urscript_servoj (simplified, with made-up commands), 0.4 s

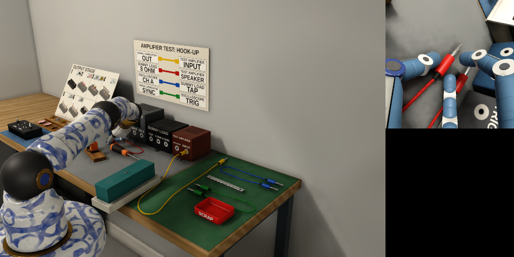R joints -35 79 32 38 16 42 -14, 492 638 21, -12 74 -66, 81 46 37, 28, tips 0 -21 146, 20 11 146, -20 11 147. Torso joints 532. Base. Camera -19 -836 631, 50 79 -35, 84 -54 -1
servoj([-0.6039, 1.3755, 0.5649, 0.6630, 0.2822, 0.7341, -0.2472])
rq_move(204)
set_thumb([0.000, -0.021, 0.146])
set_index([0.020, 0.011, 0.146])
set_middle([-0.020, 0.011, 0.147])
set_torso([0.532])
set_base([0.000, 0.000, 0.0000])

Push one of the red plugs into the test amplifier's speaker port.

servoj([-0.6065, 1.3788, 0.5637, 0.6578, 0.2809, 0.7342, -0.2474])
rq_move(199)
set_thumb([0.000, -0.026, 0.147])
